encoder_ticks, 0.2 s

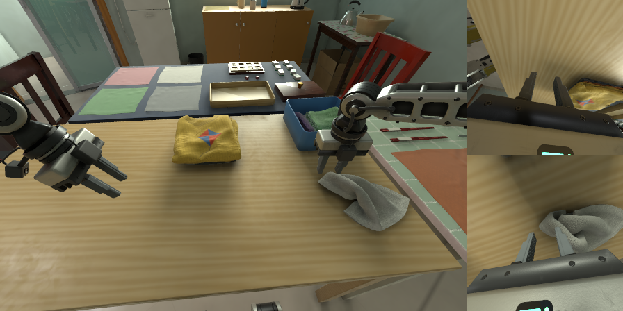R joints 100 59 -117 103 -91 74 53, 431 -309 834, -1 -6 -100, -16 -98 6, 38. L joints 76 70 -80 113 104 -73 -51, 391 227 891, -1 -42 -91, 100 -2 -1, 35. Torso joints 360. Base. Head -6 46. Camera 120 -8 1234, 69 -7 -72, -10 -99 0
3185,2715,721,3217,1012,2892,2650,38,2908,2843,1143,3332,3228,1217,1462,35,360,0,0,2048,1982,2568

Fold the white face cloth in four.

3167,2709,718,3210,1002,2875,2661,38,2907,2843,1143,3332,3228,1217,1462,35,360,0,0,2048,1982,2568
